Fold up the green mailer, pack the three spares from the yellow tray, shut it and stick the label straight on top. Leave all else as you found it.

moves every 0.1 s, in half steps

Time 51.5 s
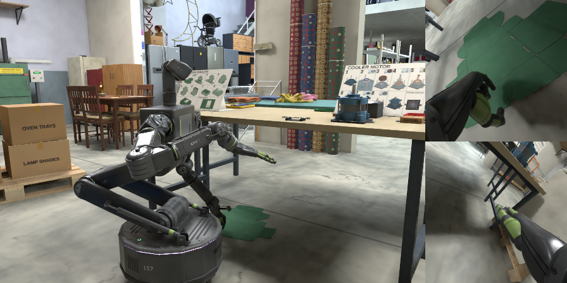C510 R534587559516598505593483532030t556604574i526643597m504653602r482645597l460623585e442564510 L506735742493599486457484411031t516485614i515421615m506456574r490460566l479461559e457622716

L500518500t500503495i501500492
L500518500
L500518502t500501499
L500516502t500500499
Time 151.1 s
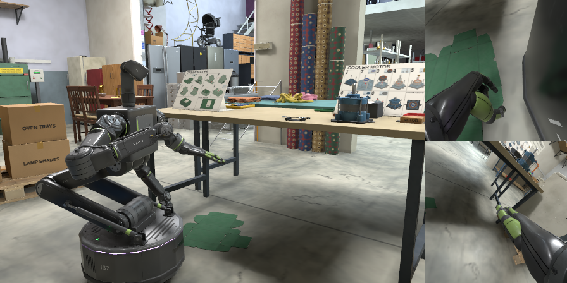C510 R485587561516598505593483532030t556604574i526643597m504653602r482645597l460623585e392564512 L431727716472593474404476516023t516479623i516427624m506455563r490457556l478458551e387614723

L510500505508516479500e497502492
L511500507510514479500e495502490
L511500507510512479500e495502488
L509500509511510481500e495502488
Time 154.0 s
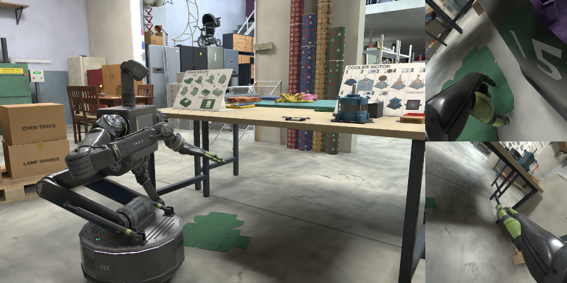C510 R485587561516598505593483532030t556604574i526643597m504653602r482645597l460623585e392564512 L434734721500600500406500535053t515500625i515407625m506457574r490460566l478460559e392618713

Lt500496500i500506498
Lt500496499i500504497
Lt500496497i500502497
Lt501495499i500504499
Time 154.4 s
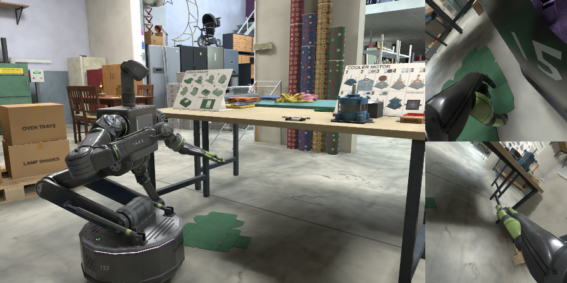C510 R485587561516598505593483532030t556604574i526643597m504653602r482645597l460623585e392564512 L434734721500600501406500535045t515495623i515413622m506457574r490460566l478460559e391618713

Lt500491501i500510499m500500497r500500498l501500499
Lt500501500i500499500m500499500r499500500l501501501
Lt500500499i500499500
Lt498504497i500494500m500500501r500500501l500500501
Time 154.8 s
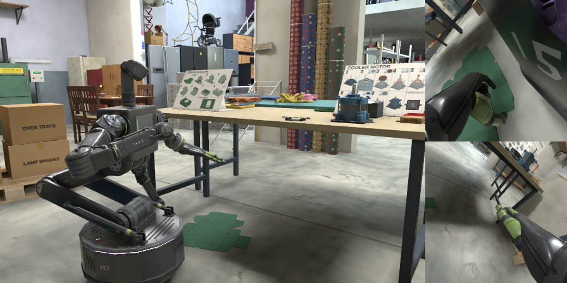C510 R485587561516598505593483532030t556604574i526643597m504653602r482645597l460623585e392564512 L434734721500600501406500535041t515492623i515415622m506456574r490460566l479461560e391618713

Lt497502498
L500504500
L500512500498500498500
L500514500
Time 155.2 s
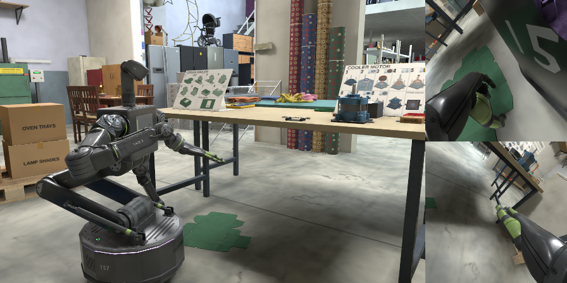C510 R485587561516598505593483532030t556604574i526643597m504653602r482645597l460623585e392564512 L434736721501600500406501535044t512494621i515413622m506456574r490460566l479461560e394619713

L500512502500500498500
L500510502t501500500
L500510500
L500510500t502500500
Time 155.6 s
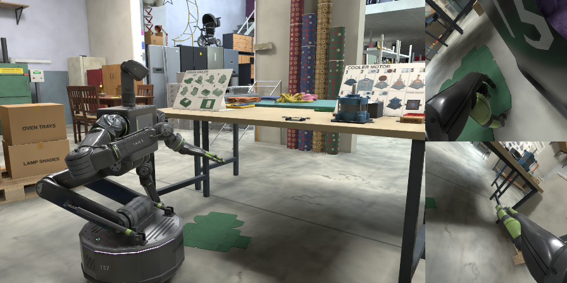C510 R485587561516598505593483532030t556604574i526643597m504653602r482645597l460623585e392564512 L433738721502600500406502535044t513494621i515413622m506456574r490460566l479461560e399621712

L500508502
L500508500t500499500
hold
hold
L506508496t499499500
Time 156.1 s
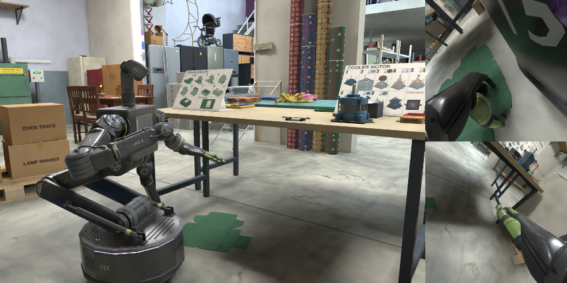C510 R485587561516598506593483532030t556604574i526643597m504653602r482645597l460623585e392564512 L434738721501600500406501535045t514494621i515412622m506456574r490460566l479461560e399621712

L512508493
L517508493
L519508490
L521508490t499495499
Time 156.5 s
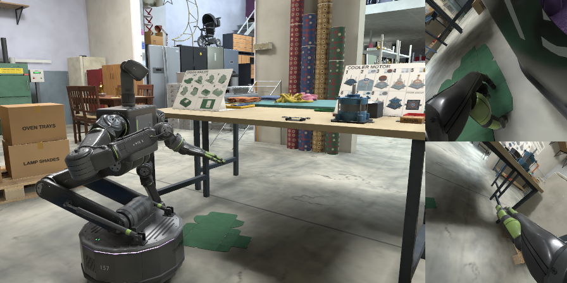C510 R485587561516598506593483532030t556604574i526643597m504653602r482645597l460623585e393564512 L435738721501600500406500535046t514498621i515417621m506456574r490460566l479461560e399621712

L521508490t499493499i499494501
Lt499493499i499491501
Lt500493499i499487501
Lt500494499i499487501
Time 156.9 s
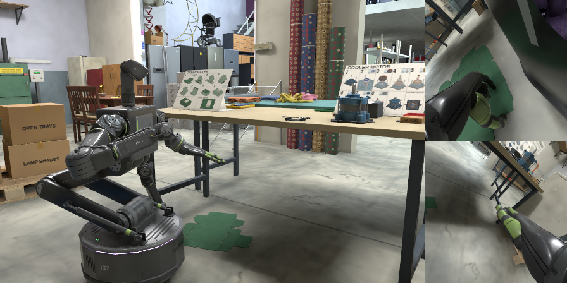C510 R485587561516598506593483532030t556604574i526643597m504653602r482645597l460623585e393564512 L437739720501600500406501535044t513495620i515415621m506456574r490460566l479461560e400622712

Lt499494499i499491500
Lt501495498i500496500
Lt502496492i501498500
L504506498i501498500
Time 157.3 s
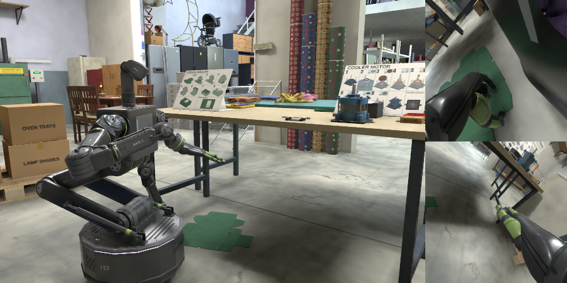C510 R485587561516598506593483532030t556604574i526643597m504653602r482645597l460623585e393564512 L437739720502600500406502535039t513490619i514414621m506456574r490460566l479461560e401622712

Lt501498493
Lt501494502i501509499m500500499r500500499l500500499
Lt501486503i502520497m500500497r500500497l500500497
Lt502477500i503529494l501500497
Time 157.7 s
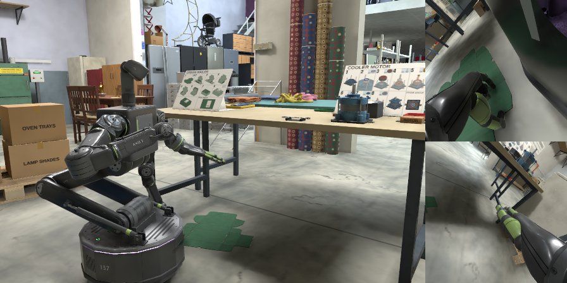C510 R485587561516598505593483532030t556604574i526643597m504653602r482645597l460623585e392564512 L438739720503600499406503535039t515490616i515415620m506456573r490460565l478461558e402622712

L498504498t502475497i503527495m500500497r500500497
Lt502474494i503526494m500500497r500500497l501499498
Lm500500497r500500497l500500498
Lm500500497r500500497l500500498
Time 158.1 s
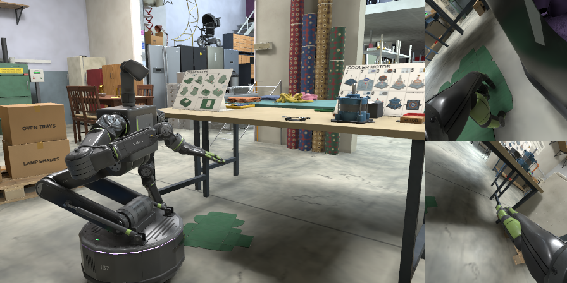C510 R485587561516598506593483532030t556604574i526643597m504653602r482645597l460623585e392564512 L438739720502600499406502535038t515489617i515415620m506456569r490460561l479460555e401622712

Lm500500497r500500497l500500498
hold
Lt502477494m500500497r500499498l500499498
hold
